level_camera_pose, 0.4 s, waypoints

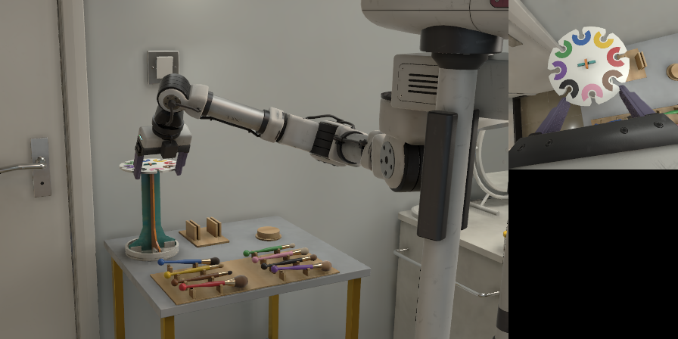R -221 356 1485, -23 87 44, 89 1 46, 90. Camera 1377, 0 23 97, 100 -1 0
R445589621477587544589501546090

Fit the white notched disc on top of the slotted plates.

R445589621476587544589501546105
